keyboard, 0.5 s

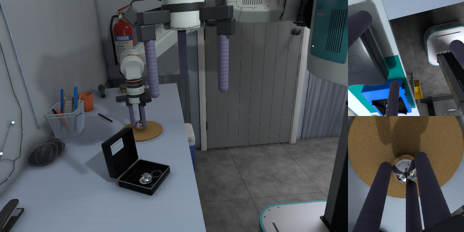R -169 425 956, 0 100 0, 24 0 97, 38. L 15 127 446, 0 100 0, -4 0 100, 116. Camera 465, -3 39 92, 100 7 0

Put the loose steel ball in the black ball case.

R> d11 r21 s26 x11
